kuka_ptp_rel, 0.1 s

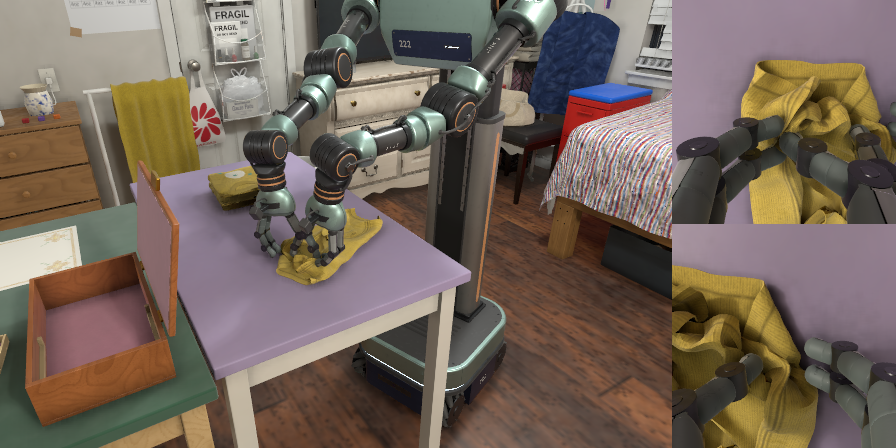R joints 56 -16 20 -3 -74 85, 632 -37 25, 0 11 -99, 32 -94 -11, 31, tips 0 -25 145, 12 24 147, -12 24 147. L joints 42 -13 47 2 -87 105, 621 63 41, 2 -21 -98, 11 -97 21, 0, tips 0 5 143, 12 -8 145, -12 -5 144. Torso joints 745. Base. Camera 1228 676 563, -65 -60 -46, -67 74 -3

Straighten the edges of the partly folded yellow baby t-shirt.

R: GRIP(15.7)
R: SET_thumb({thumb_x 0.0, thumb_y 5.0, thumb_z -2.0})
R: SET_index({index_x 0.0, index_y -5.0, index_z -1.0})
R: SET_middle({middle_x 0.0, middle_y -4.0, middle_z -1.0})
